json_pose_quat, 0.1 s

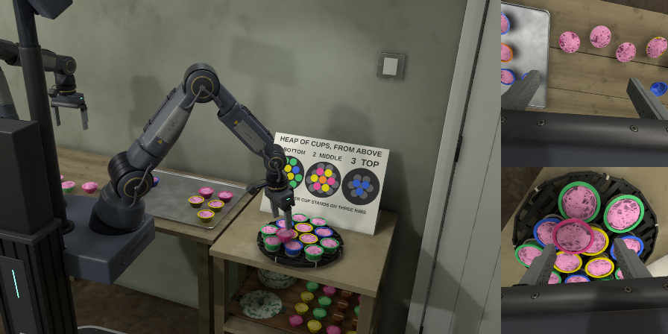R 270 -607 861, 12 -12 -99, 72 70 0, 72. L 410 251 1031, 0 0 -100, 0 100 0, 110. Base. Camera -1058 -902 1644, 87 27 -41, 30 -95 2
{"right": {"position": [0.270, -0.607, 0.861], "rotation": [0.079, 0.389, 0.917, -0.032], "gripper": 0.072}, "left": {"position": [0.410, 0.251, 1.031], "rotation": [0.001, 0.000, -1.000, -0.001], "gripper": 0.110}, "base": [0.000, 0.000, 0.000]}

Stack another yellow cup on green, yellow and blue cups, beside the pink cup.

{"right": {"position": [0.295, -0.564, 0.870], "rotation": [0.079, 0.377, 0.922, -0.031], "gripper": 0.075}, "left": {"rotation": [0.000, 0.000, -1.000, 0.000]}}
